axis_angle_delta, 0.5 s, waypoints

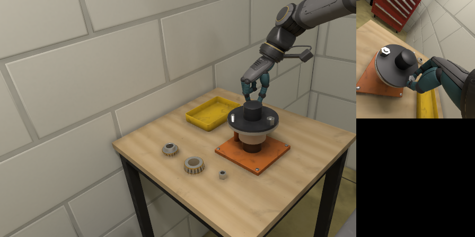R 477 -6 127, 0 0 -100, 43 90 -1, 6, tips 15 26 104, 13 50 105, 5 38 53. Base. Camera 67 561 504, 69 -52 -51, -65 -75 -12

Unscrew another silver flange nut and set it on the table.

position: 0.1 0.1 0.1; rotation: 0.02 0.00 1.00 21.7; gripper: 0.4; thumb: 0.0 -0.1 0.0; index: 0.0 0.0 0.0; middle: 0.0 0.0 0.0
base: 0.0 0.0 0.0
